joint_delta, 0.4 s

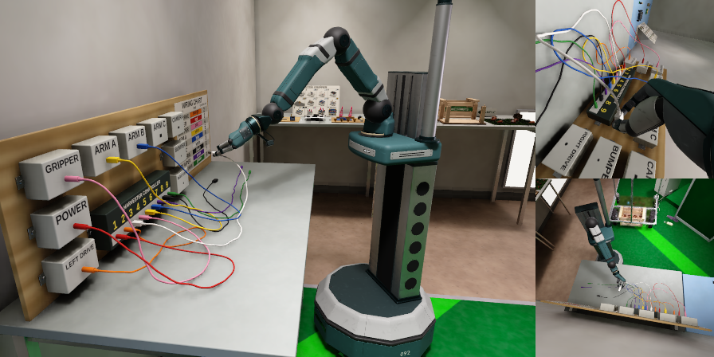R joints -13 35 104 -24 -69, 738 124 192, 74 -41 -53, 49 87 0, 4, tips 16 33 125, 16 60 125, 7 44 64. Torso joints 635. Base. Camera 884 1343 491, -24 -92 -31, -97 26 -1

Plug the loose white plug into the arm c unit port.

R478500500500500496t501507498i501494498m500500500 B500500494
